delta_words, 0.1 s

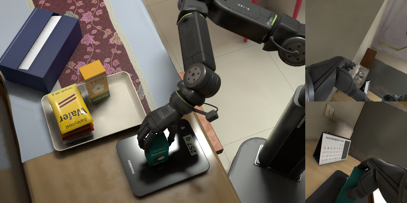R 14 921 409, -13 93 -36, -90 -26 -35, 50, tips 13 9 105, 18 72 106, 4 72 105, -10 71 102, -23 72 92. L 530 753 277, -93 13 33, 36 37 86, 81, tips 13 10 103, 18 -89 104, 3 -89 105, -11 -90 102, -24 -88 86. Camera 1024, 0 86 50, 100 0 0

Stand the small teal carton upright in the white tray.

R left 2 up 9 cw 1 close 16t501521496i500485498m500494499r500496500l500496500 L left 1
